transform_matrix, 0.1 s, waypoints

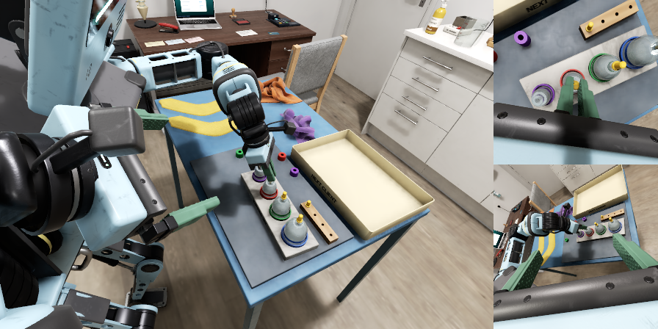R 317 -167 420, 58 64 -50, 49 -77 -41, 110. L 513 93 112, 38 -13 -92, -34 -94 0, 9. Base. Camera 356 -393 638, 12 70 -70, 99 -11 7
right matrix: 0.645 0.492 0.585 0.317 0.008 -0.769 0.639 -0.167 0.764 -0.408 -0.500 0.420; gripper: 0.110
left matrix: 0.861 -0.336 0.381 0.513 -0.309 -0.942 -0.132 0.093 0.403 -0.004 -0.915 0.112; gripper: 0.009
base: 0.000 0.000 0.000

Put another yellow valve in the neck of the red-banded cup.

right matrix: 0.645 0.492 0.585 0.316 0.007 -0.769 0.640 -0.167 0.764 -0.409 -0.499 0.420
left matrix: 0.862 -0.336 0.380 0.513 -0.309 -0.942 -0.132 0.093 0.402 -0.004 -0.916 0.112; gripper: 0.027
